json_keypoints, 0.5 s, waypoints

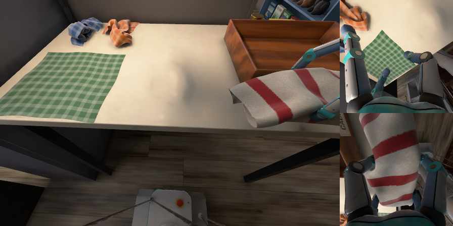R 306 -242 133, 0 0 -100, -70 72 0, 94, tips 0 -54 123, 54 0 123, 0 53 123, -55 0 123. L 536 178 221, 0 -1 -100, 1 -100 1, 45, tips 0 29 123, 92 0 112, 0 -29 123, -96 0 109. Base. Head 3 54. Camera 149 3 288, 58 3 -81, 5 -100 0
{"right": {"points": [305.7, -241.5, 252.5, 345.4, -282.7, 132.6, 265.8, -200.8, 132.5], "thumb": [0.0, -54.2, 122.9], "index": [54.1, 0.0, 122.9], "middle": [0.0, 53.5, 122.9], "ring": [-54.6, 0.0, 122.8]}, "left": {"points": [535.9, 178.3, 340.7, 536.1, 145.2, 220.9, 535.3, 210.1, 220.5], "thumb": [0.0, 29.1, 123.1], "index": [92.0, 0.0, 112.2], "middle": [0.0, -29.3, 123.0], "ring": [-96.0, 0.0, 108.6]}, "base": [0.0, 0.0, 0.000], "head": [0.051, 0.951]}

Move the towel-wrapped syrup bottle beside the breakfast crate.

{"right": {"points": [290.7, -302.2, 248.5, 323.6, -339.9, 128.6, 257.1, -266.3, 128.3], "thumb": [0.0, -35.5, 121.7], "index": [25.0, 0.0, 119.4], "middle": [0.0, 27.6, 120.1], "ring": [-27.8, 0.0, 120.0]}, "left": {"points": [535.9, 179.0, 341.1, 536.1, 145.6, 221.3, 535.3, 211.0, 220.9], "thumb": [0.0, 29.6, 122.9], "index": [95.9, 0.0, 108.3], "middle": [0.0, -29.1, 123.1], "ring": [-96.1, 0.0, 108.5]}, "base": [-0.8, 0.1, -0.001]}
